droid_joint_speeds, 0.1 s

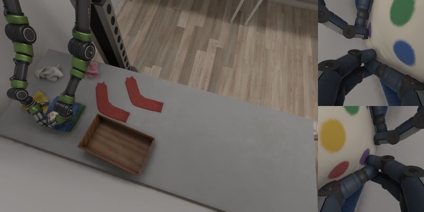R joints -7 33 38 16 -56 -48, 733 -37 868, 59 65 -48, 33 36 87, 0, tips 0 1 141, 12 2 145, -12 2 145. L joints -8 34 37 16 -55 -47, 734 20 869, 58 -65 -48, -32 36 -87, 0, tips 0 0 142, 12 -2 144, -12 0 145. Torso joints 738. Base. Camera 740 733 1835, -33 -9 -94, -28 96 1

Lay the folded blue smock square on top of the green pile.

[0.00, 0.04, -0.08, 0.01, 0.03, -0.01, 1.00, 0.000, 0.000, 0.000, 0.000, 0.000, 0.000, 0.000, 0.000, 0.000, 0.00, 0.04, -0.09, 0.01, 0.04, -0.02, 1.00, 0.000, 0.000, 0.000, 0.000, 0.000, 0.000, 0.000, 0.000, 0.000, -0.001, 0.000, 0.000, 0.00]
